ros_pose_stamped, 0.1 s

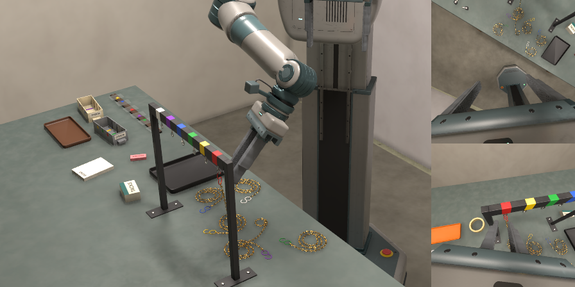R 839 -34 268, 41 -47 -78, -82 -56 -9, 28. L 429 110 436, 0 0 -100, 0 -100 0, 128. Camera 2126 477 1112, -81 -34 -48, -36 93 -6
right_pose: {position: {x: 0.8385, y: -0.0342, z: 0.2679}, orientation: {x: 0.827, y: -0.454, z: 0.310, w: 0.115}}
right_gripper: {position: 0.0282}
left_pose: {position: {x: 0.4294, y: 0.1100, z: 0.4362}, orientation: {x: 1.000, y: 0.001, z: -0.001, w: 0.001}}
left_gripper: {position: 0.1280}

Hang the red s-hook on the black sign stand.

right_pose: {position: {x: 0.8356, y: -0.0315, z: 0.2707}, orientation: {x: 0.827, y: -0.454, z: 0.311, w: 0.114}}
left_pose: {position: {x: 0.4293, y: 0.1102, z: 0.4362}, orientation: {x: 1.000, y: 0.001, z: 0.000, w: 0.000}}
